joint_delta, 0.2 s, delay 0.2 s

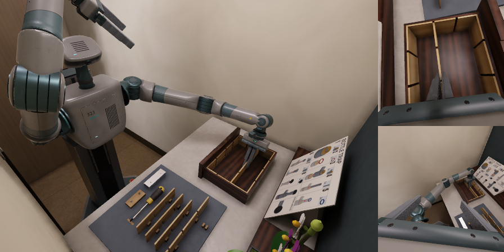R joints 129 7 -34 96 114 -99 -116, 276 90 677, 18 67 -72, 84 -48 -24, 128. L joints 75 34 -57 45 -95 96 -87, 765 368 49, -2 -36 -93, -100 7 0, 6. Torso joints 669. Base. Camera 914 -410 849, -45 66 -60, 81 58 3

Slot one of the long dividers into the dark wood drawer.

R500500500500500500500500 L499499500499501499500510 B500500500
